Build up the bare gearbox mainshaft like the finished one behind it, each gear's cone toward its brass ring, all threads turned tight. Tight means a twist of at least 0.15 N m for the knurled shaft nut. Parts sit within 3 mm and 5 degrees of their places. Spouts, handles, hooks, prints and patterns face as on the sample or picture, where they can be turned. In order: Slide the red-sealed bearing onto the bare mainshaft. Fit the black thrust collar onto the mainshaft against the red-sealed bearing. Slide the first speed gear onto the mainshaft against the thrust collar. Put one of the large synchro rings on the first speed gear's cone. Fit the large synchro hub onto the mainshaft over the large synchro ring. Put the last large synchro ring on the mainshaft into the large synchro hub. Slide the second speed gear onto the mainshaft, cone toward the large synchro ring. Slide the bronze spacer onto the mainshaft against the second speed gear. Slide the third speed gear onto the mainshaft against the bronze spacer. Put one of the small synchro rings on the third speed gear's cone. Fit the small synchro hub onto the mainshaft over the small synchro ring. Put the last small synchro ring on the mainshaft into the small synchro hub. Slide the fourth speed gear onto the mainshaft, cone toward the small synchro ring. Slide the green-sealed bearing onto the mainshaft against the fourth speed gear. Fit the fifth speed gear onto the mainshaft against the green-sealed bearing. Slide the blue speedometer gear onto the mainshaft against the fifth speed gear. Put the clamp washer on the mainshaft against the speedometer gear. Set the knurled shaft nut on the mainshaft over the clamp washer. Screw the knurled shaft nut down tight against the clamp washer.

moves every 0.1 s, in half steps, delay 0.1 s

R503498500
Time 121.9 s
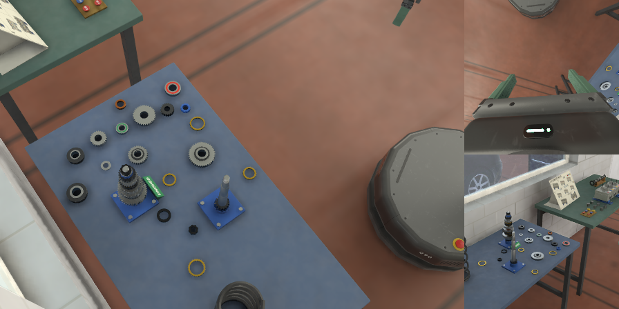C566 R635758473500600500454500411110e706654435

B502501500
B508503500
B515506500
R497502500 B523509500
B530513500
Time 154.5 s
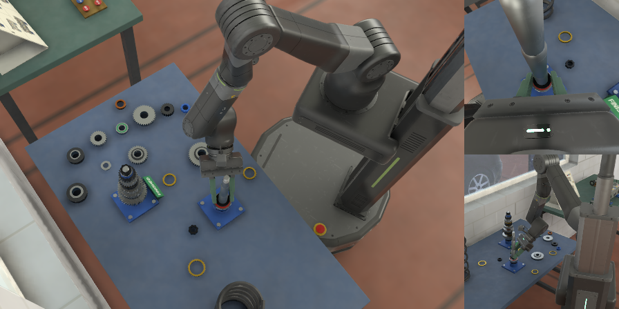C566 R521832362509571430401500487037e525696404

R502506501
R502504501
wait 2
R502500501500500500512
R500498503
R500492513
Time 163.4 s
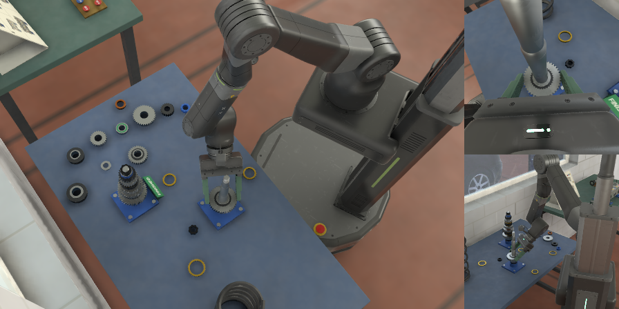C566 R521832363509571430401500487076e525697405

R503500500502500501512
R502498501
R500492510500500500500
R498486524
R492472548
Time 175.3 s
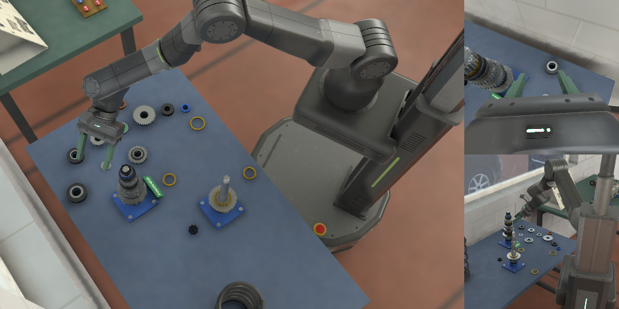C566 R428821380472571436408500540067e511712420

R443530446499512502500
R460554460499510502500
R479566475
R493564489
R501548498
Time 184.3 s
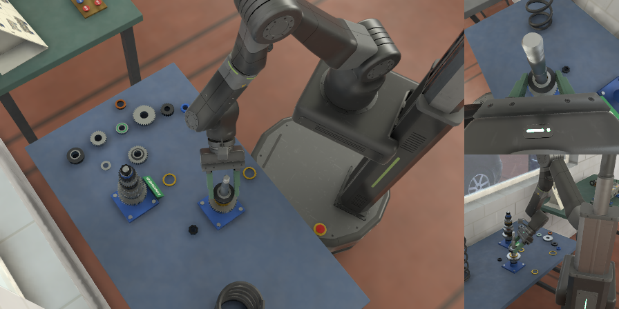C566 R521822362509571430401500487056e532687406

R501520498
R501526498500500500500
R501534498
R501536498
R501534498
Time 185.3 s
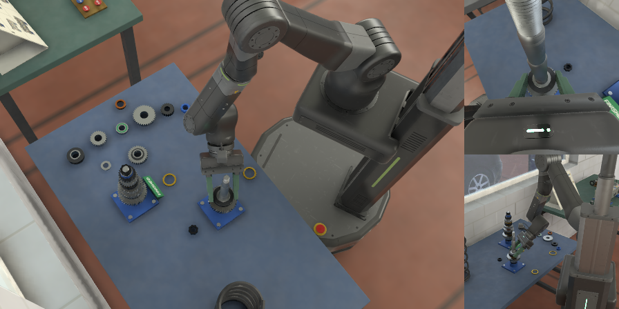C566 R521828362509569429401500487056e527693405

hold
R503510497
R503502497504500501512
R503500497
hold
hold
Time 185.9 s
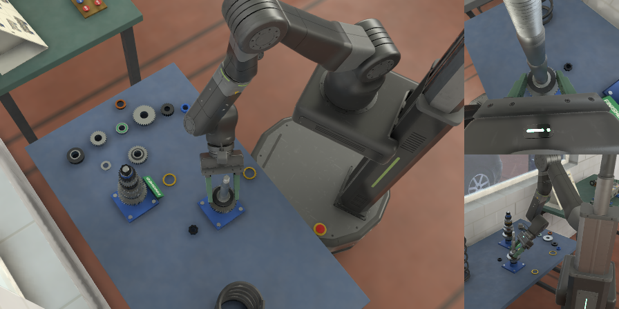C566 R521828361509570430401500487068e528693405

R500496503
R500492513
R498486524
R495476545
R492470563500500500491
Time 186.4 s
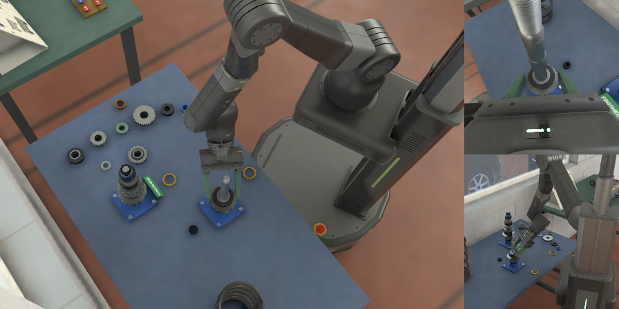C566 R520825367509571430401499487068e529689409

R487472580
R481480587
R475490591
R474498592
R473500594
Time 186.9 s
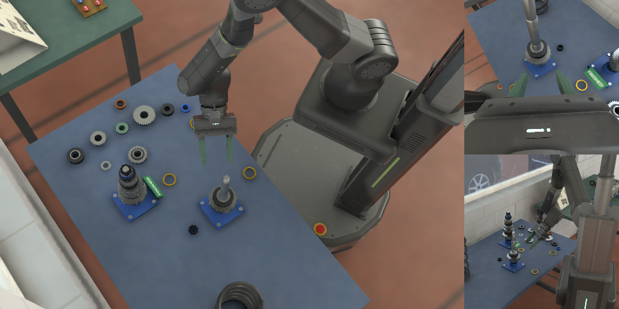C566 R514820391509571430401500487059e527686428

R474502592
R473502591
R473502591
R473506591
R475516588
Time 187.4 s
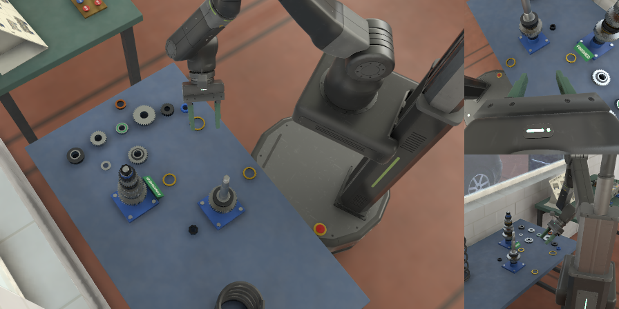C566 R507821414509571430401500487059e525688443

R481538572
R485558550
R491566527
R500562510
R502544501
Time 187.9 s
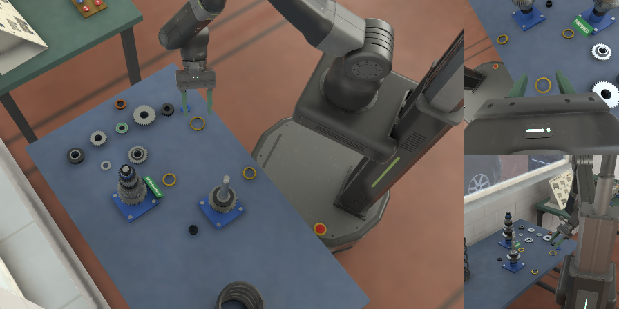C566 R502834429509571430401500487059e518700455

R501526498
R503512500500500500500
hold
hold
hold
hold
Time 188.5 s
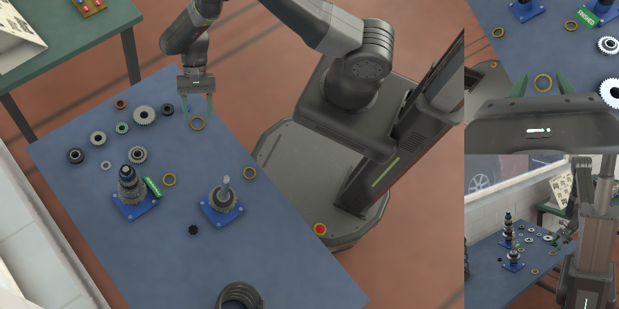C566 R503840429509571430401500487059e514707456

hold
R500510500
R500524500
R500532500
R503534500
R503526500
R502514501
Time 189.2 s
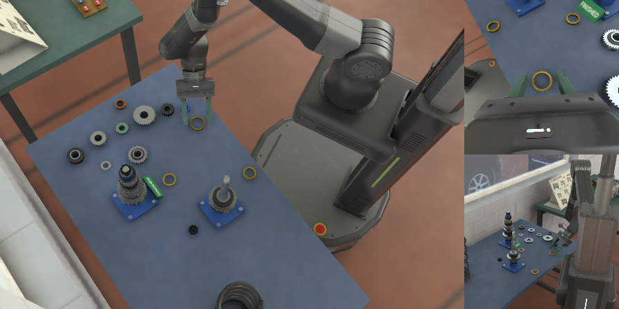C566 R502846429509571430401500487059e511712457

R502504501
hold
R503498500500500500473
hold
hold
R500500500
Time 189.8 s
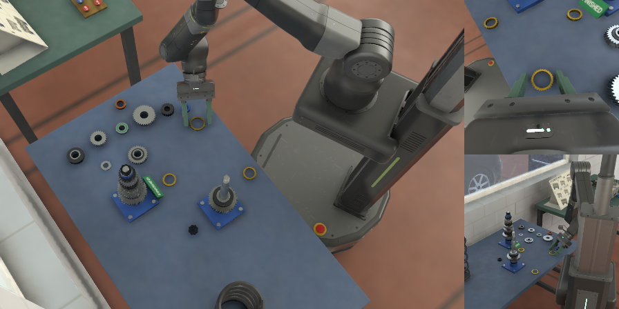C566 R503848429509571430401500487059e511714457

hold
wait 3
R501488498
R501472498
R504446495
R506424489
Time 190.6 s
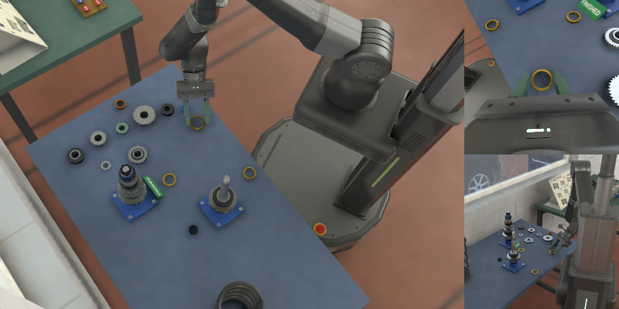C566 R502846429509571430401500487047e512712457

R510414472
R514416454
R518422440
R520428434
R521430432
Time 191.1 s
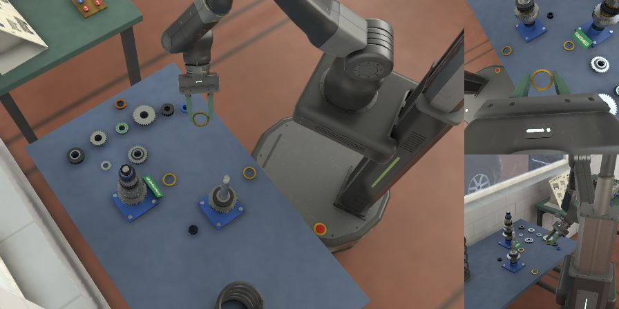C566 R505824419509571430401500487047e523692448

R523430431
R521430430
R521430430
R523430431
R523430431
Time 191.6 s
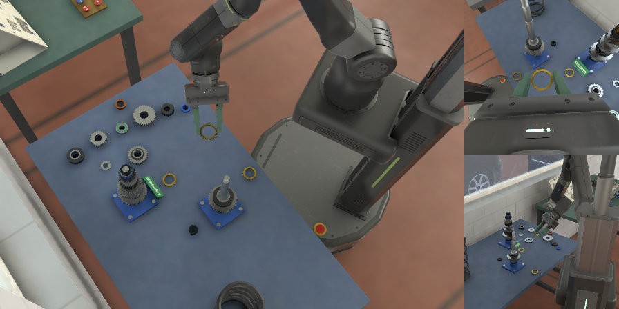C566 R511805399509571430401500487047e538675434

R521432430
R521436427
R526450420
R527468416
R524486422
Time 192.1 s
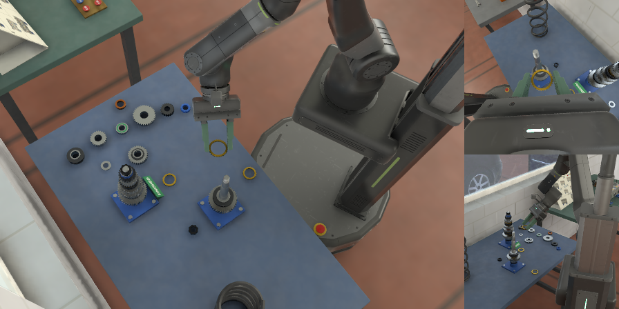C566 R517788378509571430401500487047e557663424

R520496434
R512502456
R507502475
R505500491
hold
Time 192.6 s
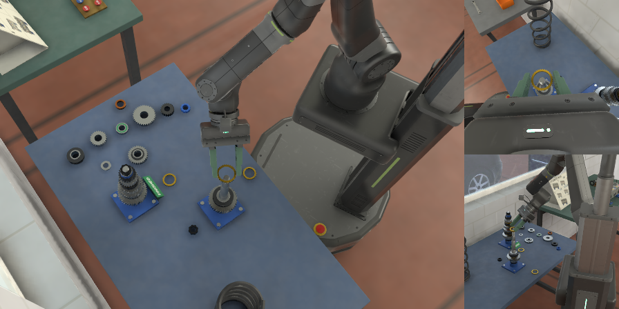C566 R521787363509571430401500487047e561663416

hold
R502498501
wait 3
R502512501
R502530501
R500552500
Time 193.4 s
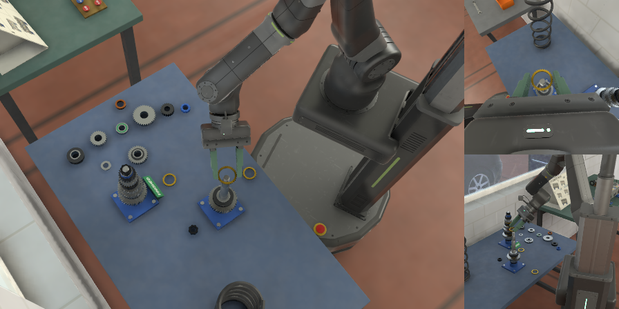C566 R521789362509571430401500487047e558665415

R502570501
R502580501
R500582503
R500582503
R502578501
